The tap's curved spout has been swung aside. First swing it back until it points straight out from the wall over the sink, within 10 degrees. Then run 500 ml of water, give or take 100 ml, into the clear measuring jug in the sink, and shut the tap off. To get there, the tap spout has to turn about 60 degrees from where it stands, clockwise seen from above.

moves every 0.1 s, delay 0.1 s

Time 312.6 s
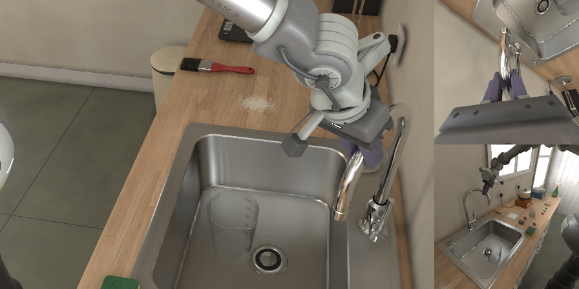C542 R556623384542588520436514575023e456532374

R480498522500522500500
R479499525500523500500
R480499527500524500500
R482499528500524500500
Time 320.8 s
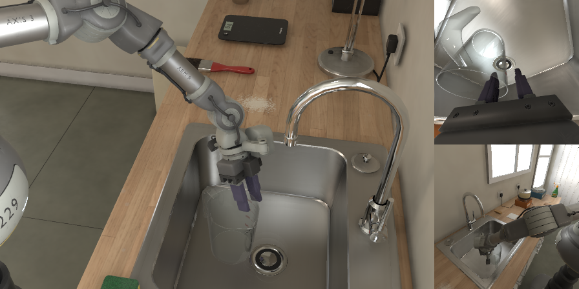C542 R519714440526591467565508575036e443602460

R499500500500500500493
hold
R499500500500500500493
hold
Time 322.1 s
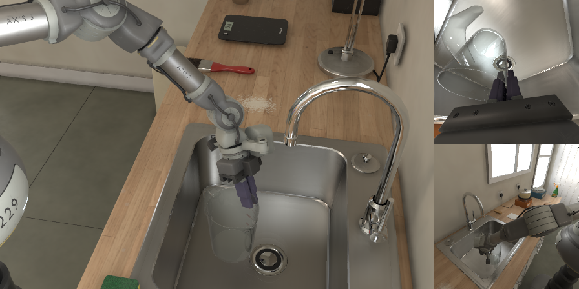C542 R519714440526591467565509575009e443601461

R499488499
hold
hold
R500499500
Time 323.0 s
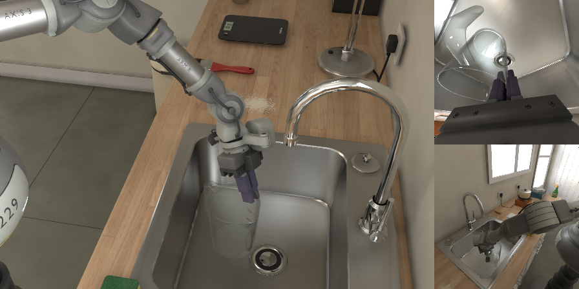C542 R519709440526591468565508576009e443598461

R538499489500487501500
R545499487500485500500
R546500487500484500500
R538504489500486500500
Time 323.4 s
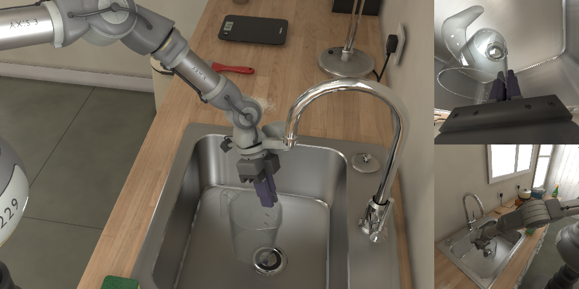C542 R532710436530591472553509584009e449601453

R528509492500490500500
R515512496
R507513498501497499526
R502510500
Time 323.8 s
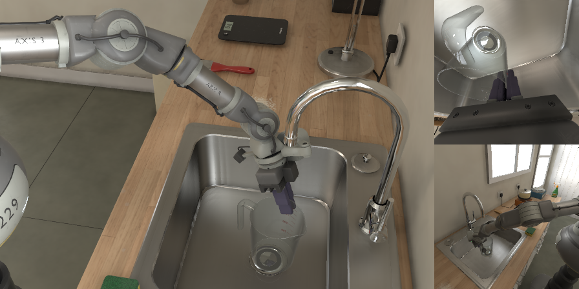C542 R541713434532591475544509590009e454608444

R500505500
R500502500500500500500
hold
hold
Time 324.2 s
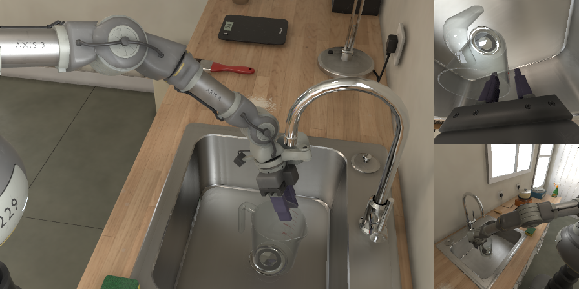C542 R541715434533591476543508590035e454610442

hold
hold
R496489502
R492478504
R483464504500499499500
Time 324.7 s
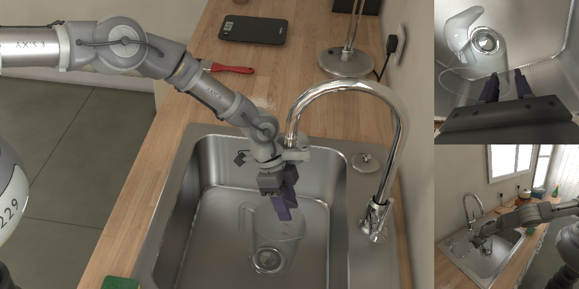C542 R541713434533591476543508590035e454610442

R472457500500497498503
R461464485500493496500
R452476469501490494500
R448487455501487492500
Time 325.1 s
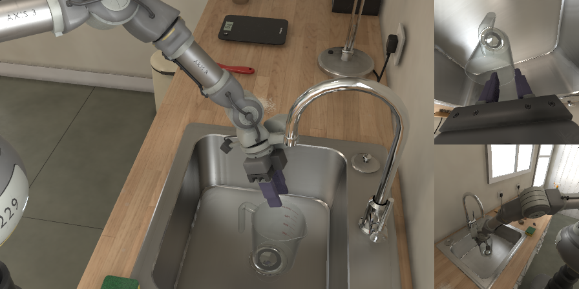C542 R532702432537590478539507592035e452591450

R451489449501485491503
R466484450501482489500
R485476453502480488500
R510468458502478487500
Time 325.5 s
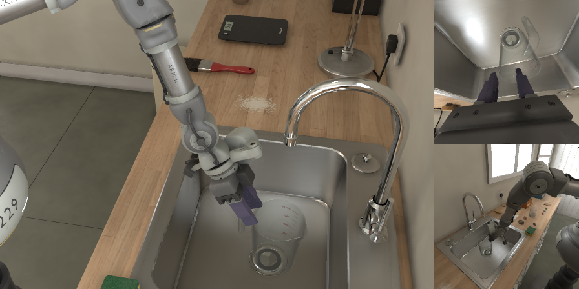C542 R518697417550585486524502597039e455572440

R530463463503478487500
R546460469503479487500
R555458474503480487500
R561457477502481488500
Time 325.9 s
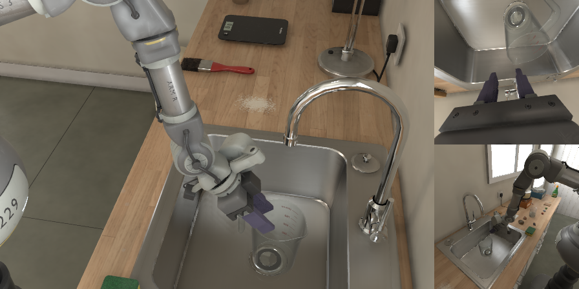C542 R527686406563578501500498600039e460562416

R564457479502481488500
R564457479502481488500
R563458479502482488500
R560461480502483488500e495521428
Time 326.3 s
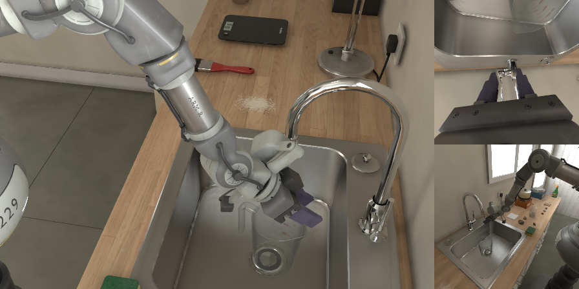C542 R547673400570569517479497598039e461561394

R557465482502485489500e495531435
R554475486502487490500e498538455
R552486490501491492497
R546499496501494494497
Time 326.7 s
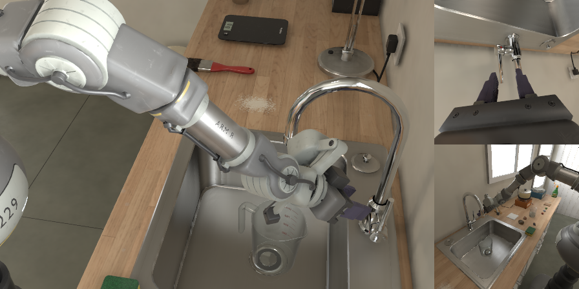C542 R565663396573560531462498593039e460568374

R539510504500497497500
R533516508
R528518509
R521514508
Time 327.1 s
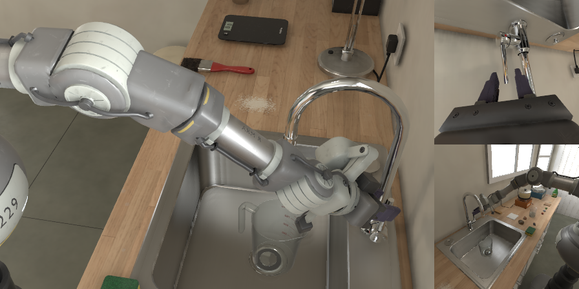C542 R577666397574558534458499591036e464582379

R513509505
hold
R502501500500500499464
hold
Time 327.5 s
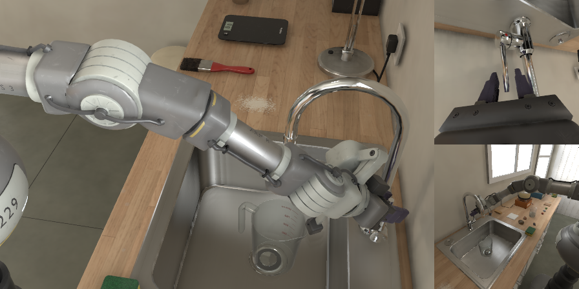C542 R581669399574558534459499591026e465591385

hold
hold
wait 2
R497500501499500495500
R494500502498500490500
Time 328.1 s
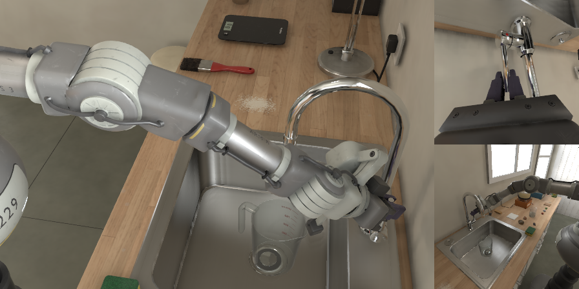C542 R581669399574557534459499591015e465591385

R490499503497500486500
R488499504497499486500
R486500504497499486500
R485501505497499484500
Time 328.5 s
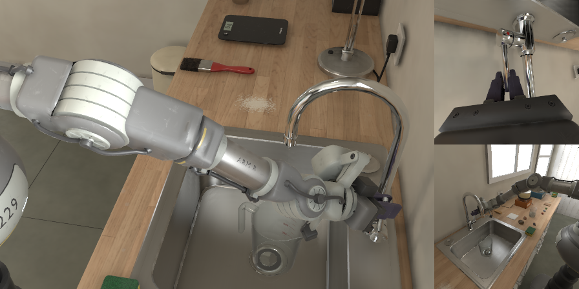C542 R579668399582547533459508591016e463591374

R483501505496500480500
R482503505495500478500
R482504504495500477500
R486503503496500483500
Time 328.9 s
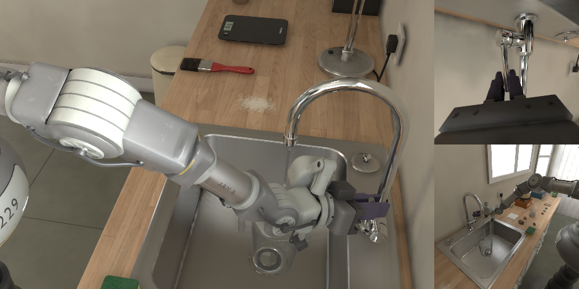C542 R575668400590531532462518591015e462592371

R491502503497500490500
R496501502
hold
hold
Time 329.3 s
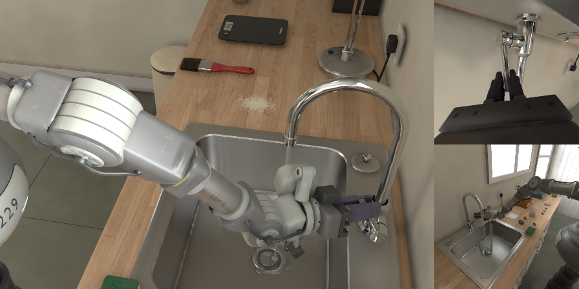C542 R572669400593518531465527590015e462595371

hold
hold
hold
hold
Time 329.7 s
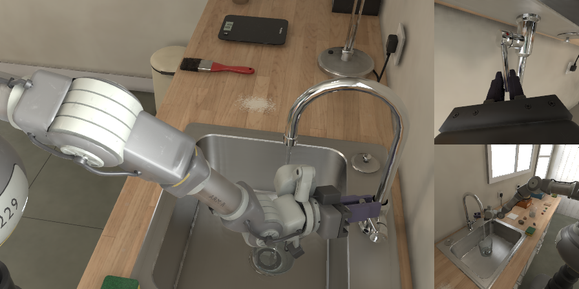C542 R572669400594518530466527590015e462596371

hold
hold
hold
hold
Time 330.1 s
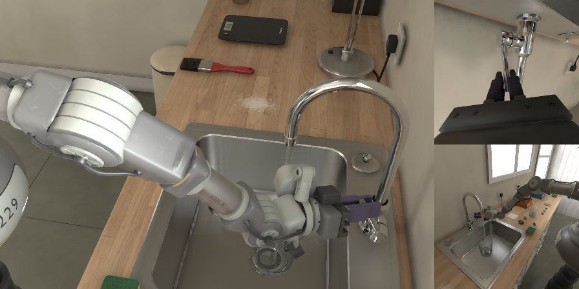C542 R572669400594518530466527590015e462596371

hold
hold
hold
hold
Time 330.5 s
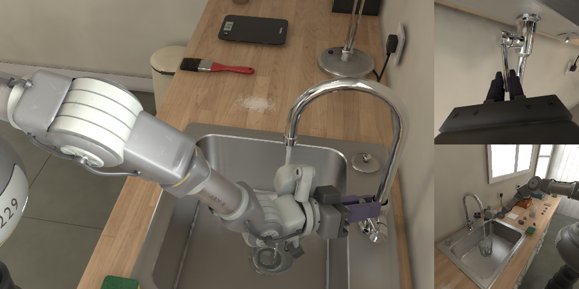C542 R572669400594518530466527590015e462596371

hold
hold
hold
hold
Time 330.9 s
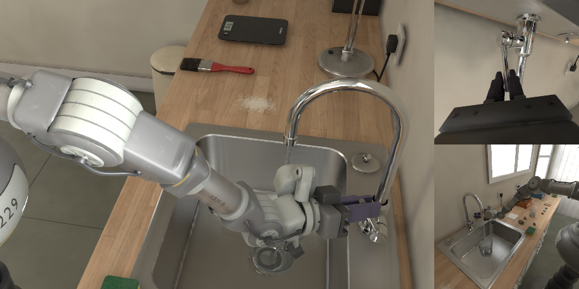C542 R572669400594518530466527590015e462596371

hold
hold
hold
hold
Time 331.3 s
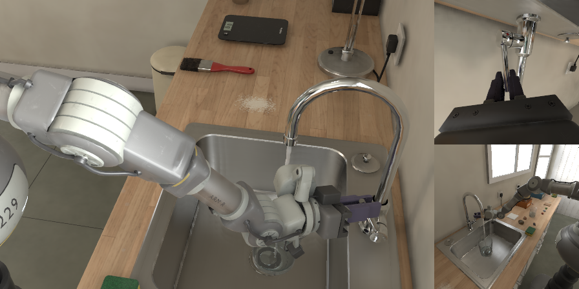C542 R572669400594518530466527590015e462596371

hold
hold
hold
hold
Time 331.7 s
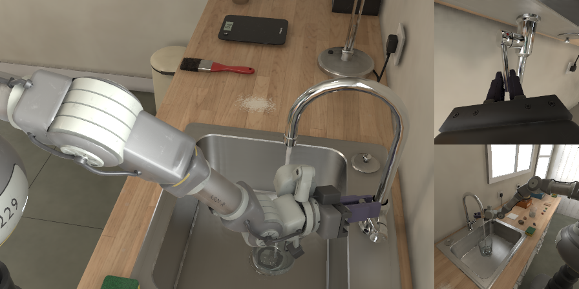C542 R572669400594518530466527590015e462596371

hold
hold
hold
hold
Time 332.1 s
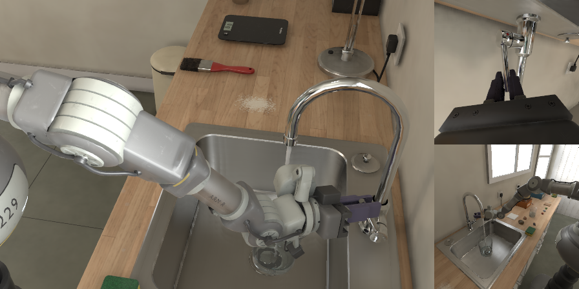C542 R572669400594518530466527590015e462596371

hold
hold
hold
hold
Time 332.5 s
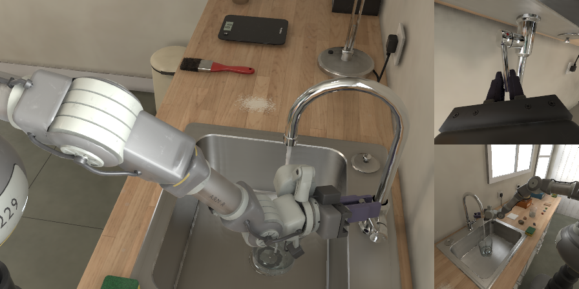C542 R572669400594518530466527590015e462596371

hold
hold
hold
hold
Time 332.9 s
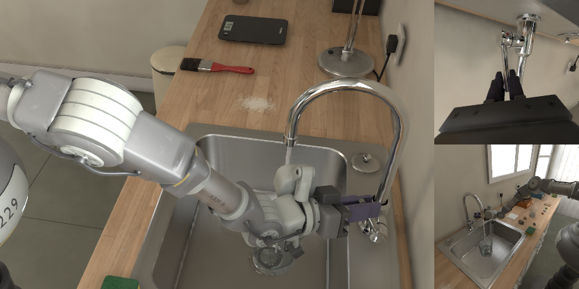C542 R572669400594518530466527590015e462596371

hold
hold
hold
hold
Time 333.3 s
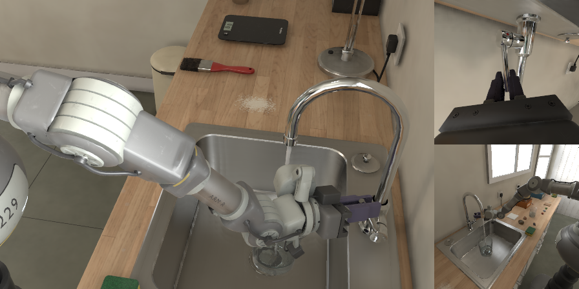C542 R572669400594518530466527590015e462596371

hold
hold
hold
hold
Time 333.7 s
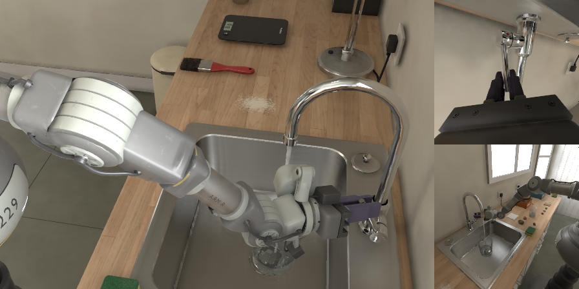C542 R572669400594518530466527590015e462596371

hold
hold
hold
hold
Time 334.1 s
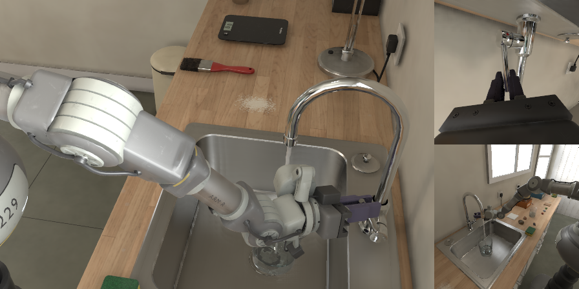C542 R572669400594518530466527590015e462596371

hold
hold
hold
hold
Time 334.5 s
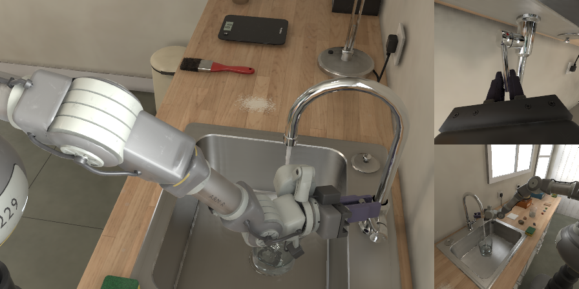C542 R572669400594518530466527590015e462596371

hold
hold
hold
hold
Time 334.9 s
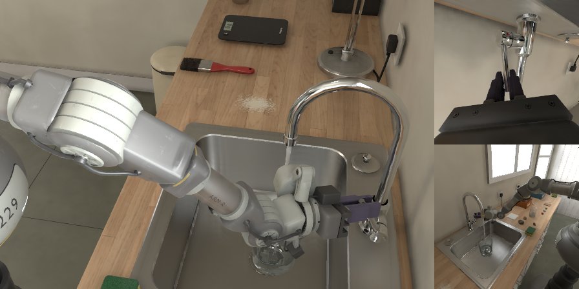C542 R572669400594518530466527590015e462596371

hold
hold
hold
hold
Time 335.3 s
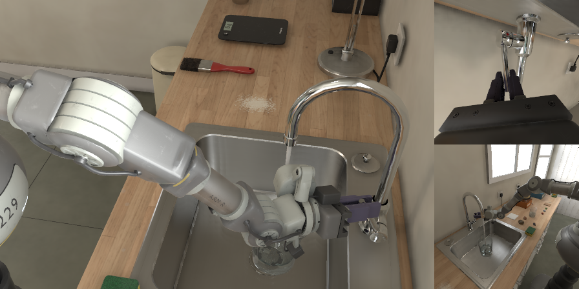C542 R572669400594518530466527590015e462596371

hold
hold
hold
hold
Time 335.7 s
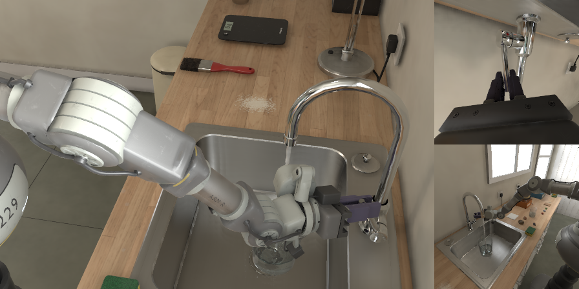C542 R572669400594518530466527590015e462596371

hold
hold
hold
hold
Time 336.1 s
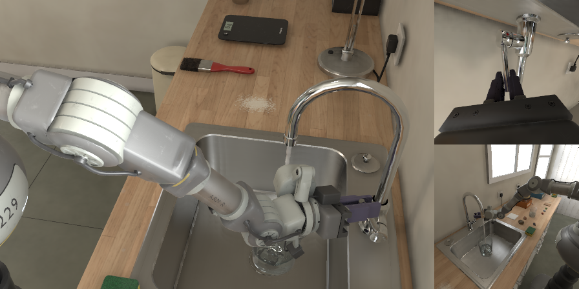C542 R572669400594518530466527590015e462596371

hold
hold
hold
hold
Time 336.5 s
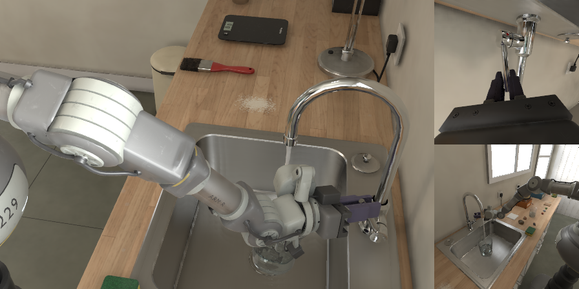C542 R572669400594518530466527590015e462596371

hold
hold
hold
hold
